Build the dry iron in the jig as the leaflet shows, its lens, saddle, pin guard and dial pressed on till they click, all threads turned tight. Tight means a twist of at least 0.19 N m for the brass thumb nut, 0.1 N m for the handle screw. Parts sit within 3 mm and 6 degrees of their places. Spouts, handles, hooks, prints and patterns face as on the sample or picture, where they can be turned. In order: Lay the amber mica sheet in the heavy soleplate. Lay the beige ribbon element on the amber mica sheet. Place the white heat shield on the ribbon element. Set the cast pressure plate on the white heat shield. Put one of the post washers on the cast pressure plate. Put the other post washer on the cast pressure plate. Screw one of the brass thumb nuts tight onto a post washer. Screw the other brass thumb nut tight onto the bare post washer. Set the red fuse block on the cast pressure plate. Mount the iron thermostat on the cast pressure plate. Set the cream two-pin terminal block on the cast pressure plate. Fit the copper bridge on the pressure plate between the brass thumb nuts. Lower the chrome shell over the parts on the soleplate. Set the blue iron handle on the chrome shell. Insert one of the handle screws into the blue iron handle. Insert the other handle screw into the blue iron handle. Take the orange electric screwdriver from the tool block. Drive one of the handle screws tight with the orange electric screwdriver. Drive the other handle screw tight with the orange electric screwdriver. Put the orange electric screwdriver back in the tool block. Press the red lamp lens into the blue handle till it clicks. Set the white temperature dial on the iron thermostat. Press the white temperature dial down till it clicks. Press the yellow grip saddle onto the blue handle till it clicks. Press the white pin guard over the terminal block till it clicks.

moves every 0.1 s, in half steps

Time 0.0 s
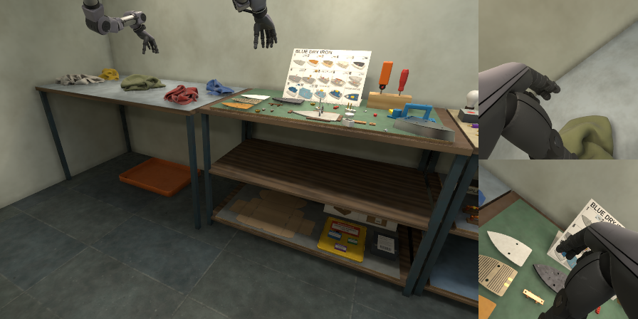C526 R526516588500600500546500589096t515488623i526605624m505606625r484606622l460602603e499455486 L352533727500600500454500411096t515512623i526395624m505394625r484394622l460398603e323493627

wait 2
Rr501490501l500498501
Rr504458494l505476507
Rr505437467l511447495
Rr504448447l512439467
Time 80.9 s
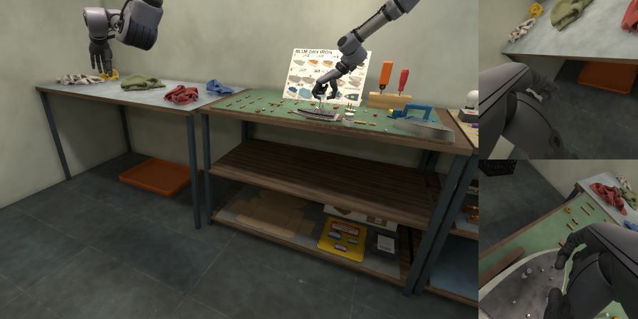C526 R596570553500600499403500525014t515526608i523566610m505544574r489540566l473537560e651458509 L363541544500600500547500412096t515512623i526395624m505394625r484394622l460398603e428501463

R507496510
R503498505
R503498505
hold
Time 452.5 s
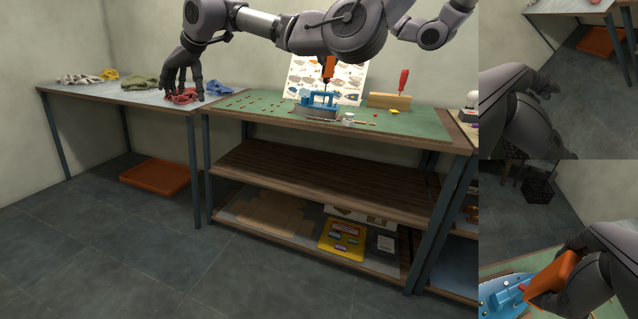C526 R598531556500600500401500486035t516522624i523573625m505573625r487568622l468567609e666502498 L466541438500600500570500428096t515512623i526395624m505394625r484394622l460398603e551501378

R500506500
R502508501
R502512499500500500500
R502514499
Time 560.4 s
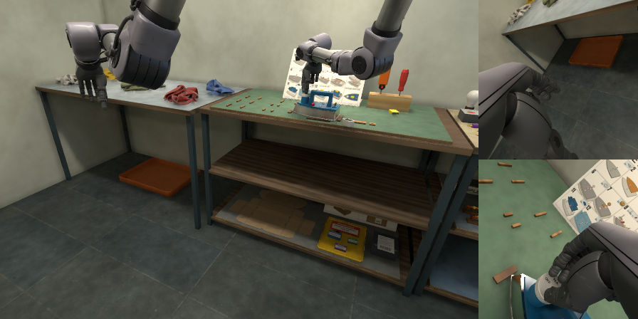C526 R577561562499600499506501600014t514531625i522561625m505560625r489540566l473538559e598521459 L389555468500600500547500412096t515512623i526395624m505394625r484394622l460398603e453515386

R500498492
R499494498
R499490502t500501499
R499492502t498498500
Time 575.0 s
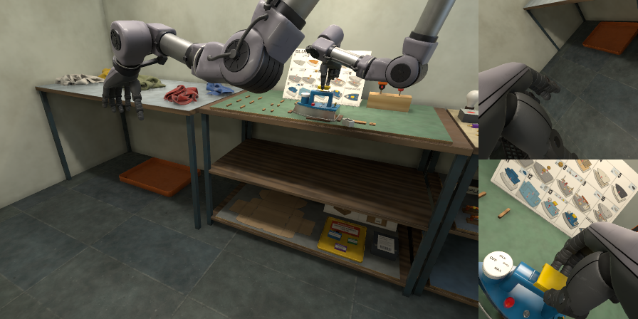C526 R594555551497600503547499588025t515528624i522568625m505568624r488543556l472540551e628528462 L423555440500600500568500426096t515512623i526395624m505394625r484394622l460398603e507515378

R493516504500498500500
R498512501
R500510500
R500508500
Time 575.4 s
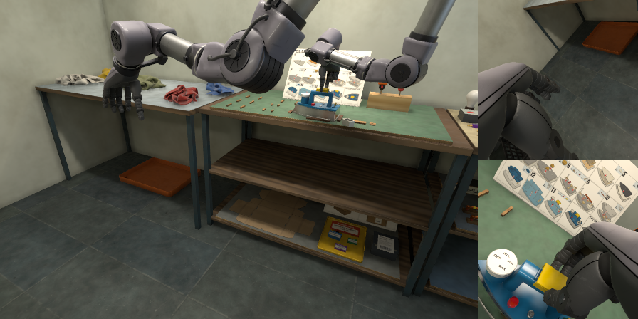C526 R594557552497600503547499588025t515528624i522568625m505568624r488543556l472540551e627528462 L423555440500600500568500426096t515512623i526395624m505394625r484394622l460398603e507515378

R500506500
R500506500
hold
hold
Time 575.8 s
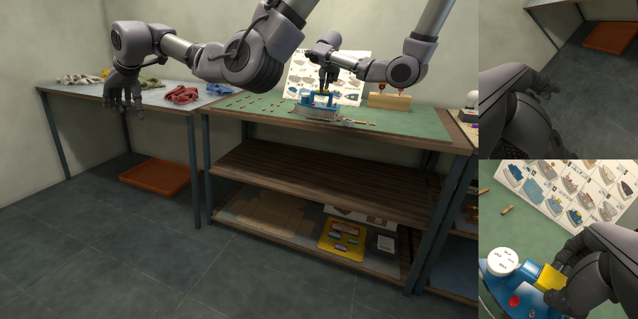C526 R594558552497600503547499588025t515528624i522568625m505568624r488543556l472540551e628528461 L423555440500600500568500426096t515512623i526395624m505394625r484394622l460398603e507515378

hold
R500502500
hold
R500504500
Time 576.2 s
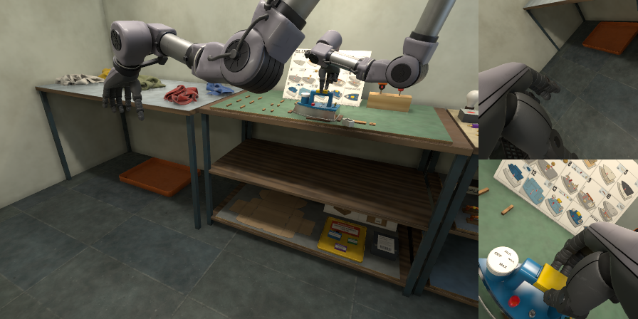C526 R594559552497600503547499588025t515528624i522568625m505568624r488543556l472540551e628528461 L423555440500600500568500426096t515512623i526395624m505394625r484394622l460398603e507515378

hold
hold
R501502498
hold
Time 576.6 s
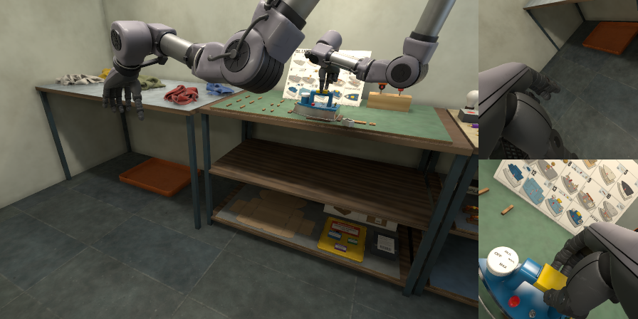C526 R594559552497600503547499588025t515528624i522568625m505568624r488543556l472540551e628528461 L423555440500600500568500426096t515512623i526395624m505394625r484394622l460398603e507515378

R501504498
R500508500
R500512500
R501516498
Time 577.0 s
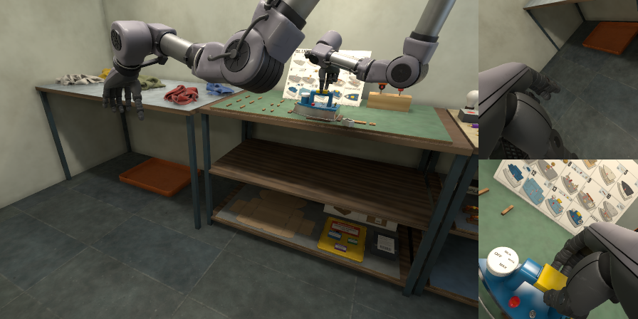C526 R594559552497600503547498588025t515528624i522568625m505568624r488543556l472540551e628528461 L423555440500600500568500426096t515512623i526395624m505394625r484394622l460398603e507515378

R501520498
R501522498
R501522496t507548472i498474490m500476489
hold
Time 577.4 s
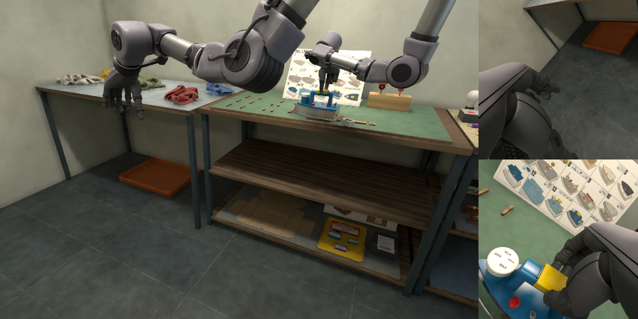C526 R594559552497600504547498588025t515527623i522567624m505567624r488543556l472540551e628528461 L423555440500600500568500426096t515512623i526395624m505394625r484394622l460398603e507515378

R499522496
hold
hold
R501526496
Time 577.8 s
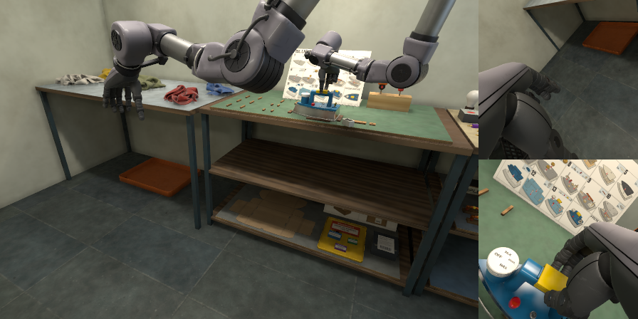C526 R594559552497600504547498588025t514527623i522567624m505567624r488543556l472540551e628528461 L424555440500600500568500426096t515512623i526395624m505394625r484394622l460398603e507515378

R501528496
R501532496
R501532496
R499534496
